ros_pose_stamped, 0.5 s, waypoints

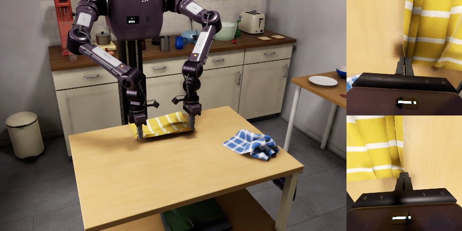R 537 -138 860, 11 1 -99, 99 -3 11, 1. L 546 120 861, 11 -2 -99, -99 4 -11, 2. Base. Camera 1693 -447 1597, -82 34 -47, 38 93 0
right_pose: {position: {x: 0.5371, y: -0.1377, z: 0.8599}, orientation: {x: 0.718, y: 0.694, z: 0.043, w: 0.032}}
right_gripper: {position: 0.0015}
left_pose: {position: {x: 0.5456, y: 0.1205, z: 0.8612}, orientation: {x: -0.690, y: 0.721, z: -0.046, w: 0.031}}
left_gripper: {position: 0.0022}
base: {forward: 0.0000, left: 0.0000, turn_left: 0.000}

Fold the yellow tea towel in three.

right_pose: {position: {x: 0.4903, y: -0.1359, z: 0.8900}, orientation: {x: 0.712, y: 0.688, z: 0.110, w: 0.085}}
right_gripper: {position: 0.0010}
left_pose: {position: {x: 0.4977, y: 0.1230, z: 0.8939}, orientation: {x: -0.682, y: 0.717, z: -0.116, w: 0.078}}
left_gripper: {position: 0.0020}
base: {forward: -0.0001, left: 0.0000, turn_left: 0.000}
